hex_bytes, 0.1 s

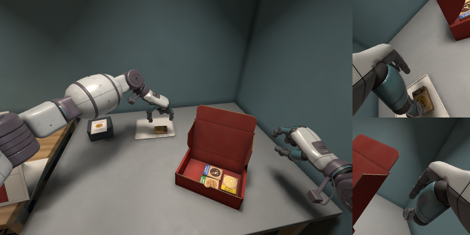R 369 403 439, -12 65 75, -12 -76 64, 15, tips 22 33 153, 23 83 155, 9 54 93. L -80 483 703, -1 99 16, -99 2 -13, 57, tips 21 -5 153, 21 -111 155, 9 -54 93. Base. Head 5 34. Camera 601, 0 56 83, 100 0 0

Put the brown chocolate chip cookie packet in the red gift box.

800800800800800800E0A8008008008008008008008008007D78078DC80D7EA826860800800800800800800800800800800800800800800
